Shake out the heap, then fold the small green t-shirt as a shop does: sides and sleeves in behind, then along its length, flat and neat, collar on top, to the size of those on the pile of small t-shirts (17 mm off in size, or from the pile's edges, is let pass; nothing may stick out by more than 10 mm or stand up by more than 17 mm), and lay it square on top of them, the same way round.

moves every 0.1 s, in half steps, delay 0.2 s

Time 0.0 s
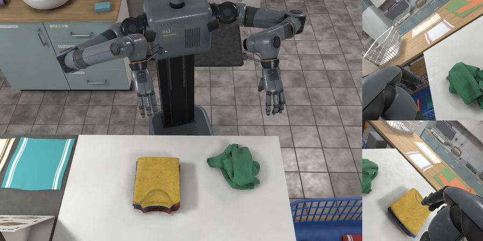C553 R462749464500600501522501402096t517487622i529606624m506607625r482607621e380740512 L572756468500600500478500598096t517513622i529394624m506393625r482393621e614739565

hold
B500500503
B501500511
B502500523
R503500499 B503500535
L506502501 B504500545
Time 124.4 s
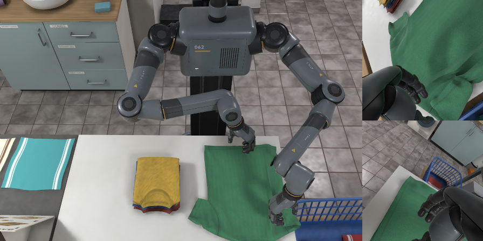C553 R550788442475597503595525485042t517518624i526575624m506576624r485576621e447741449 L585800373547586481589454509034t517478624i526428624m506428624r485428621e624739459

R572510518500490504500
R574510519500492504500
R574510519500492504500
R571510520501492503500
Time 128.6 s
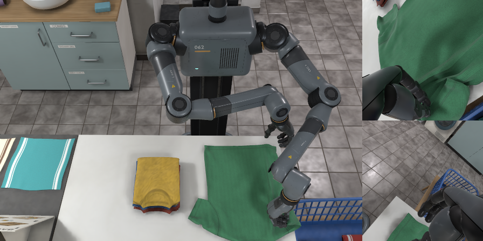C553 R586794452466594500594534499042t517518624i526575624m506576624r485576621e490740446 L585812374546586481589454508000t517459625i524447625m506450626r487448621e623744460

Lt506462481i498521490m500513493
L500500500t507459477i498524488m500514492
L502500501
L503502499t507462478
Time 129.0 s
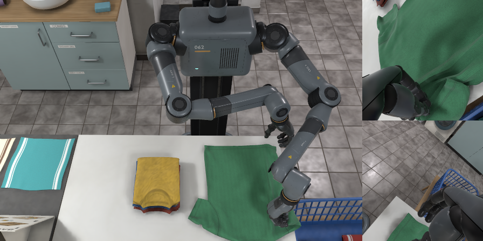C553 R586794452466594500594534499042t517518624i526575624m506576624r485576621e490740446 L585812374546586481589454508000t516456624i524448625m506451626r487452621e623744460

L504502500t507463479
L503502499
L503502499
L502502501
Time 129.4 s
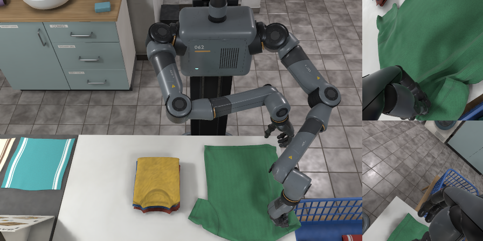C553 R586794452466594500594534499042t517518624i526575624m506576624r485576621e490740446 L586812374546586481589454508000t515453623i524448625m506451626r487453621e623744460

L504502502
L504502500
L504502500
L502502501
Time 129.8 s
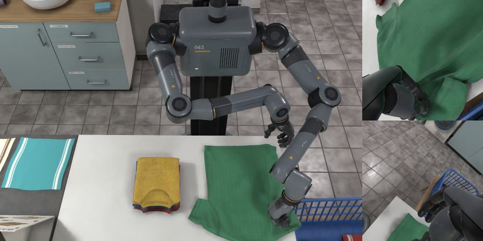C553 R586794452466594500594534499042t517518624i526575624m506576624r485576621e490740446 L587813374546586481589454508000t515454623i524448625m506451626r487453621e623744460

L502502501
L503502499
hold
L502500501
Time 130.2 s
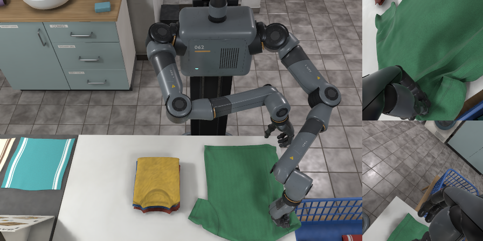C553 R586794452466594500594534499042t517518624i526575624m506576624r485576621e490740446 L587813374546587481589454508000t515454623i524448625m506451626r487453621e623744461

hold
hold
hold
L504500500
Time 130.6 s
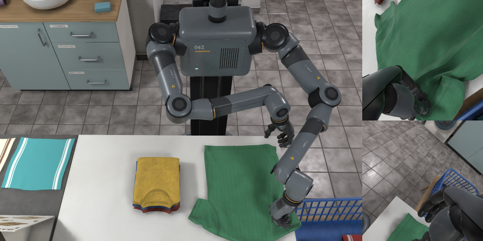C553 R586794452466594500594534499042t517518624i526575624m506576624r485576621e490740446 L588814374546587481589454509000t515454623i524448625m506451626r487453621e624744461

L511500501
L519500503
L522500505
L525500504
L528500503
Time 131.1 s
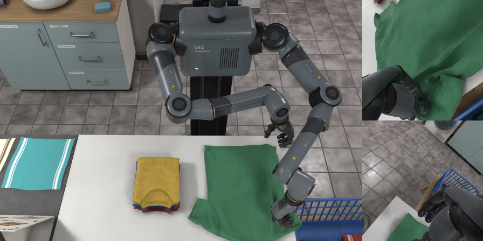C553 R586794452466594500594534499042t517518624i526575624m506576624r485576621e490740446 L590814374546586481589454508000t515454623i524448625m506451626r487453621e625744462

L526500502500500504500
L523498503502502510500
L525496504501502512500
L523498503499502511500
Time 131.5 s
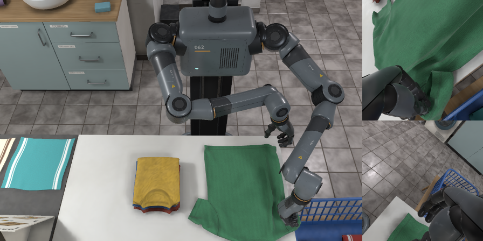C553 R586794452466594500594534499042t517518624i526575624m506576624r485576621e490740446 L596814375545587481589456508000t515454623i524448625m506451626r487453621e627744464

L521498502499502511500
L520496504501502512500
L519496503501504512500
L518498505501504512500
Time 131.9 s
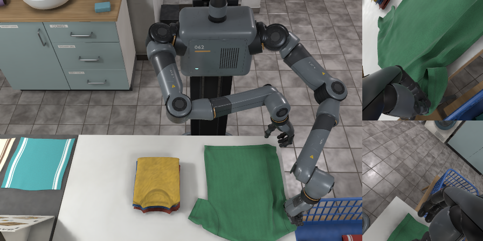C553 R586794452466594500594534499042t517518624i526575624m506576624r485576621e490740446 L601813376537591480593463507000t515454623i524448625m506451626r487453621e630743466

L516490504501502512500
L515484506501502512500
L512476507501502512500
L511472506501502512500t501504500i500501499m500498499r500496500
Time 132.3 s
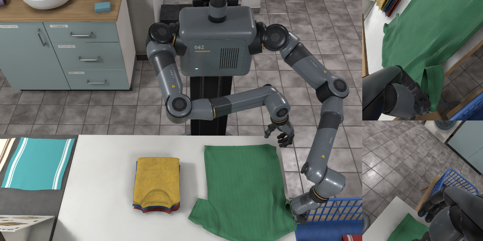C553 R586794452466594500594534499042t517518624i526575624m506576624r485576621e490740446 L604812376529594480596472505000t515454623i524448625m506451626r487453621e633743468

L509470505500502509500t501505500i500500499
L507472504501502507500i500499500m500498500
L504478505502502505500t500501499i500501500m500499500e508486502
L504482502500500504500t500498499i500502500
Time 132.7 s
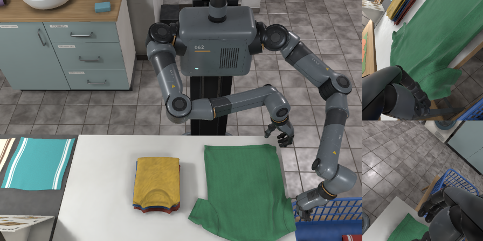C553 R586794452466594500594534499042t517518624i526575624m506576624r485576621e490740446 L607807378521596479598480503000t516457624i524447625m506449625r487450621e635741471

L502490501i500503499
Lt500496499i500503499m500501500
hold
hold
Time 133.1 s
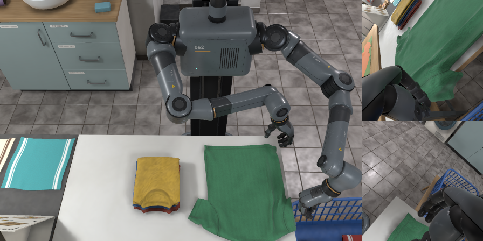C553 R586794452466594500594534499042t517518624i526575624m506576624r485576621e490740446 L607803378518596479598483503000t516458623i524447625m506448625r487449621e637739471

Lt500497499m500501499
Li500502499
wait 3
Li500503499
hold
hold
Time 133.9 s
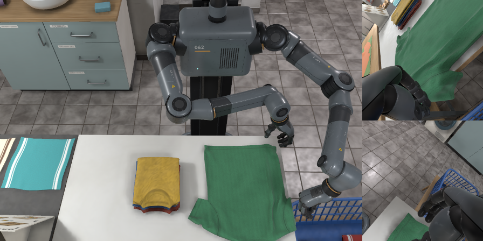C553 R586794452466594500594534499042t517518624i526575624m506576624r485576621e490740446 L607803378518596479598483503000t516458623i524447625m506449625r487449621e637739471

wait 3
R488496498t500505499i500497500m500496500r500496500 L496488507501500503500i500502500r500499500
R473492495499500497500i500496500m500495500r500495500 L492476514503502504500t500504500i500496501m500495501r499493501
R463488494498502495500t500505500 L488466518504502505500t500514500i502484502m500489501r499490500
R456488493498502495500t500503500i500499500m500500499 L483462523506502506500t500519500i502484501m500485501r499486500
R448486491500502496500t501515497i499493499m500497499 L481458526506500506500i501485499m500488499
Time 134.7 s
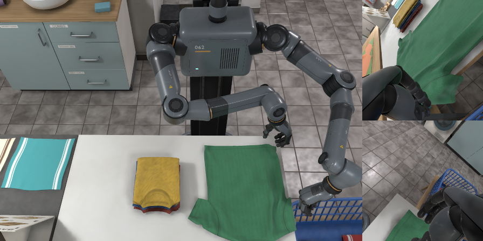C553 R583792451467594500594533498035t517521623i526573624m506572624r485572621e487740446 L606800380516597480599484502000t516459623i524446626m506447625r487445621e638738472

R444486486500502496500t500502500i500499500m500499500 L479458532507500508500i501493498m500490499r499490500
R439486483498502495500t501512498i499493499m500495500 L474468536507502508500t501503500i500497498
R433486480499502493500t499492502i500502501m500500501 L468478542506502506500
R427486475499502493500 L459486551505500503500
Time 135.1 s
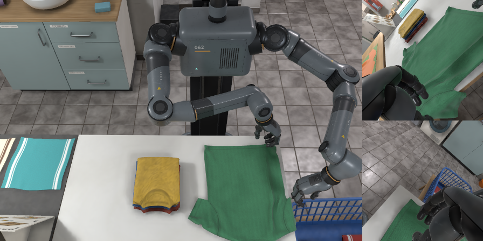C553 R572790448471596500596529496024t518529622i526569624m506570624r485571621e474741444 L602791386511598484599489501030t516477623i526429625m506432625r486432621e641735475

R425486471499502493500 L452490556506500501500
R426488472498502492500m500501500 L446494559e516484525
R428490469498502492500t500499500i500501500 L445496561504500500500
R432492466499502493500 L444498563504500500500
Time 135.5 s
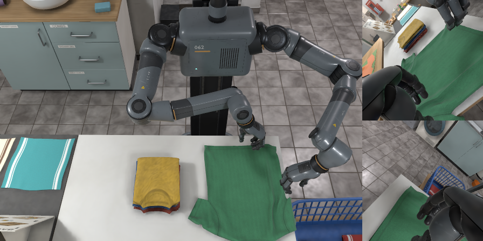C553 R556786442478597499597522495030t517523624i526570625m506570625r485571621e456741446 L592788398509599488600491500032t517477623i526429624m506429625r485429621e645733481

R436492463499504493500 L440498561506500501500
R438494463498504492500 L438496562506500501500
R439498461498502492500 L438498562504500500500
R442498460499502493500 L436500557504500500500
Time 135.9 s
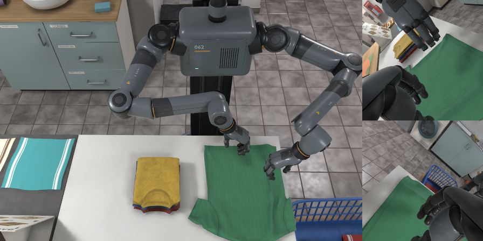C553 R541785435484599497598516492031t517523624i526571625m506570624r485571621e439739452 L579787411509599491600491500032t517477623i526429624m506429625r485429621e647730486

R445498459499502493500 L435500554504500500500
R448500457498502495500 L436502552504500502500
R450502453498502495500 L437502550503500504500
R454504450497500496500 L438504549503500504500
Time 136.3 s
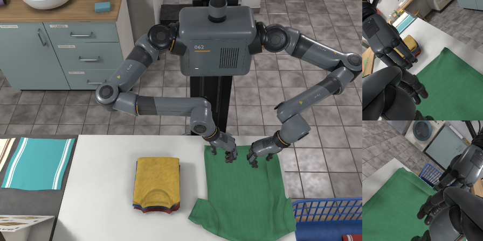C553 R529784426490599496599509490031t517523624i526571625m506570624r485571621e427737459 L565787424509599494600491499032t517477623i526429624m506429625r485429621e648731487

R455508449497500496500 L436508548503500504500
R455510444497500496500e486486509 L433510546503500504500
R457514441497500496500 L431510545503502504500
R459516437 L432512543502502505500
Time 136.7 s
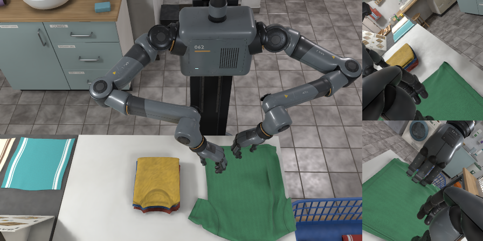C553 R519785414494600494599506490031t517523624i526571625m506570624r485571621e422735463 L551788435507600496600493500032t517477623i526429624m506429625r485429621e646735485

R460518435499500497500 L432514543502500505500
R466518436497500496500 L434516539503500504500
R469518438497500496500 L437516537503500504500
R474518443496500498500 L443514531
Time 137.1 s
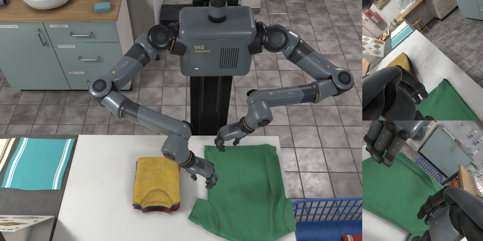C553 R510789400496600492599503490031t517523624i526571625m506570624r485571621e421734463 L536791444503600498600497499032t517477623i526429624m506429625r485429621e640744480

R478518448496500498500 L449514527501500503500
R483516455 L456512524501500503500
R485512460498500499500 L462512520501500503500
R488510467498500499500 L468510517501500503500
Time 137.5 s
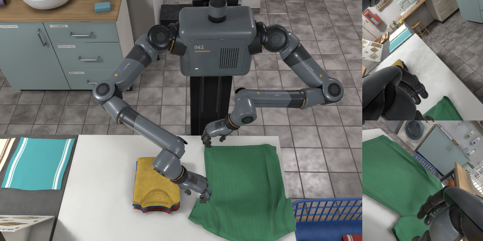C553 R504793388498600491599501490031t517523624i526571625m506570624r485571621e425737461 L524794451502600500600498499032t517477623i526429624m506429625r485429621e633752476

R491510475 L475508514
R494506486498500499500 L486504506
L495500502
hold
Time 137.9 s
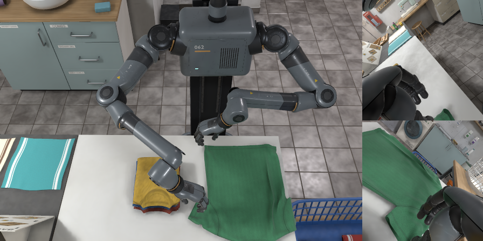C553 R502795381499600490599500490031t517523624i526571625m506570624r485571621e428738458 L517796454500600500600500499032t517477623i526429624m506429625r485429621e627757474

hold
hold
hold
L503500499
hold
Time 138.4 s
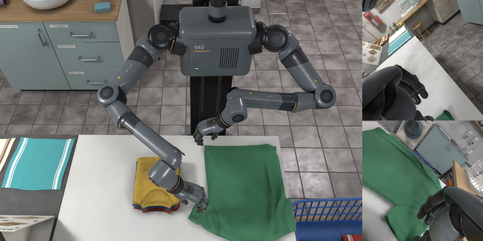C553 R502795381499599490599500490031t517523624i526571625m506570624r485571621e429738458 L517796454500600500600500499032t517477623i526429624m506429625r485429621e627758474

hold
L500500500
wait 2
R498508499 L500508500
R499516497 L500516500
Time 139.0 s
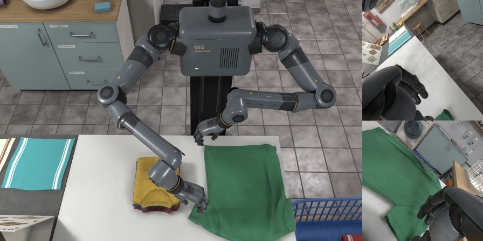C553 R502795381499599490599500490031t517523624i526571625m506570624r485571621e429738458 L517796454500600500600500499032t517477623i526429624m506429625r485429621e627758474

R499526497 L500526500
R499534497 L500534500
R497538496 L498538499
R499536497 L498538499
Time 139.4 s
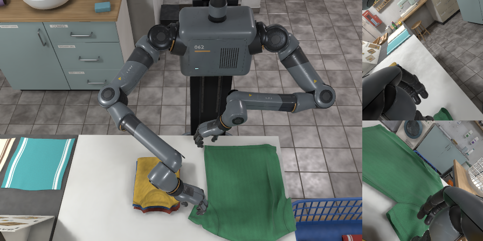C553 R502800380499599490599500490031t517523624i526571625m506570624r485571621e429740458 L517800454500600500600500499032t517477623i526429624m506429625r485429621e627759475

R499536497 L500538500
R500536500 L500536500
R500536500e508508498 L500538500
R500536500 L500536500
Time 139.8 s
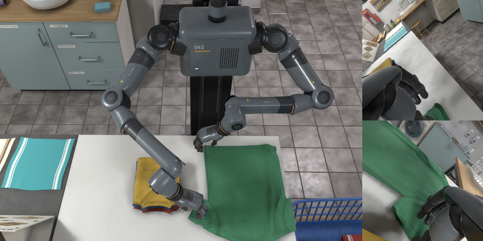C553 R501808380499599490599500490031t517523624i526571625m506570624r485571621e432743458 L517808454500600500600500499032t517477623i526429624m506429625r485429621e626761477

R500528500 L502530501
R501520503 L502520501
R500510500 L500510500
hold
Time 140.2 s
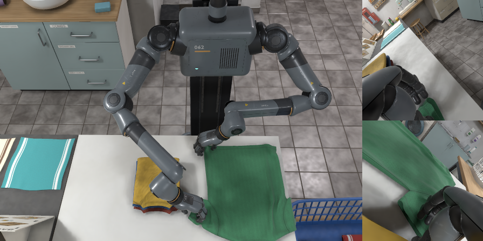C553 R502815380499599489599500490031t517523624i526570625m506570624r485571621e433746458 L517815454500600500600500499032t517477623i526429624m506429625r485429621e626764479

hold
R500506500t500504500i500499500m500498500r500497500 L504504497t501498501i500501501m500503500r500503500
R503502499t500506500i500496500m500495500r500494500 L507504499t500495500i500504500m500505500r500505500
R507502499 L509504500m500505500
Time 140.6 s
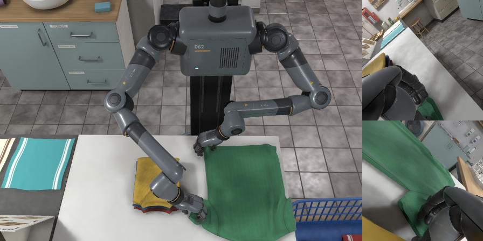C553 R502815380499599489599499490030t517523624i526569624m506570624r485571621e434746458 L517816454500600500600500499032t516477623i526429624m506430625r485429621e625764479

R507502499t500505499i500497500m500495500r501494500 L510504498t500495500i499506500m500505500r500505500
R506502501t500505500i500497501m500495500r501494500 L510504498i500504500m500505500r500505500
R506502501i500497501m500495500r501494500 L507502499t500498500i500504500m500505500r500505500
R507502499t500503500i500497500m500495500r501494500 L507502499t500498501i499505500m500505500r500505500
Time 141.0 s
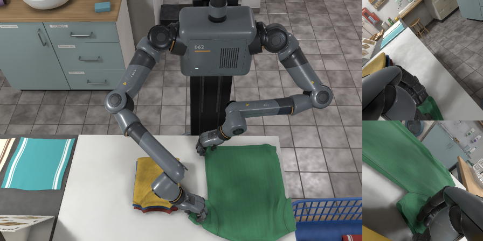C553 R503815380499599489599500490019t517529623i525565624m506565624r486564621e434746458 L518815454500600500600500499020t517471623i525434625m506435625r486435621e627763480

R507502499t500504500i500495500m500495500r501494500 L509502500t500498501i500505500m500505500r500505500
R507502499t500505500m500495500r501494500 L510502498t500498501i500505500m500505500r500505500
R507500499i500497501m500495500r501494500 L510504498t500496500i499506500m500506500r500505500
R504502500t500505500i500496500m500495500r501494499 Lt500496500i499505500m500506500r500505500
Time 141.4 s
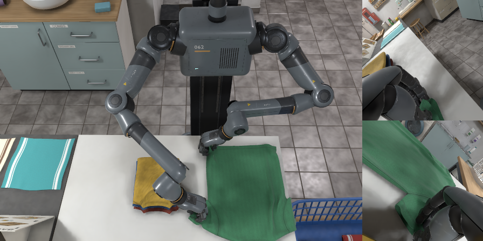C553 R505815380499599490599500490009t517534624i525559624m506559625r487557621e435746457 L520815454500600500600500499010t517467624i525439625m506442625r486441621e628762480

Rt500505500i500496500m500495500r501494499 Lt500496500i499506500m500506500r500505500
Rt500505500i500495500m500495500 L502502501t500496500i499506499m500506499r500506500
Rt500506500i500496500m500495500r500497500 Lt500495500i499507499m500507499r501506500
Rt500506500i500495500m500495500 Lt500496500i499507499
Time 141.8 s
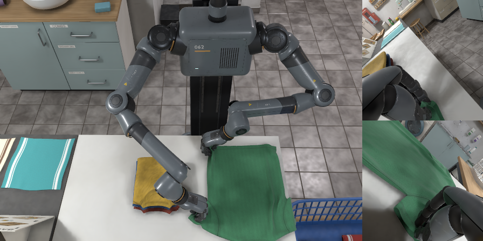C553 R505815380499599489599500490000t517539624i524554624m506553625r487549621e436746457 L521815454500600500600500499001t517463624i524445625m506447626r487447621e629762481

R498502499t500506499i500497499m500498499 L500504500t500497499i500504499m500503498
Rt502519493i499490496m500493496 Lt502481494i499512496m500508496
Rt504533484i499482492m500488493 Lt504467485i498519491m500512493
Rt506541477i498478489m500485492 Lt506458478i498525488m500515492
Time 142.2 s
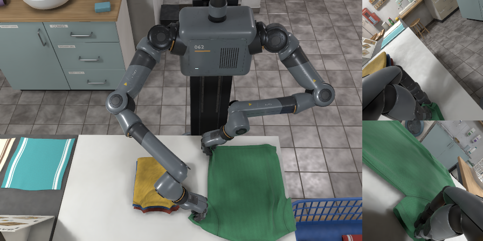C553 R506815380499599489599500490000t517540625i524551625m506552626r487547621e436746457 L521815454500600500600500499000t517463625i524447626m506449626r487452621e629762481

Lt506459478
hold
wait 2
R501494498t506537479r500501500
R499486497t504523488i499490495m500494495r499507501
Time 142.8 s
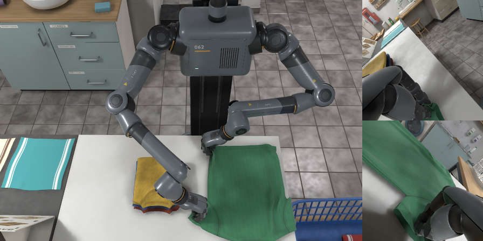C553 R505815380499599489599500490000t516544624i524550625m506552626r487547621e436746457 L521815454500600500600500499000t517461624i524447626m506449626r487452621e629762481

R496480498t501496498i501509500m500509498r499513501
R496480498500498500500t501484499i502518500m500514499r498524502
R495486497501494498500t501477501i502516501m500518500r498517500
R493492496501490498500i501514500
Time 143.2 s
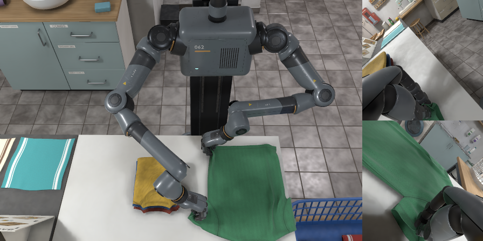C553 R505812380499599489599500490000t516543622i524554624m506556624r487556622e435745457 L521815454500600500600500499000t517461624i524447626m506449626r487452621e629762481

R492496494502488496500t500490501m500507500
R490498493502488496500t500498500r500501499
R490498493501486498500
R489496492501486498500
